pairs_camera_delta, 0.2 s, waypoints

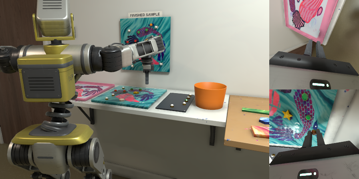R 81 -50 1473, 2 96 26, 6 -27 96, 16. L -563 -75 1393, 26 65 72, -32 76 -57, 14. Base. Camera 416, -2 -96 -27

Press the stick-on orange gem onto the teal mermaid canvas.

R: position x=-1 y=+6 z=+9 rotation rx=+0.3 ry=+0.0 rz=-0.1 grip=-16 | L: position x=+0 y=+0 z=+0 | base forward=+0 left=+0 turn_left=+0.0
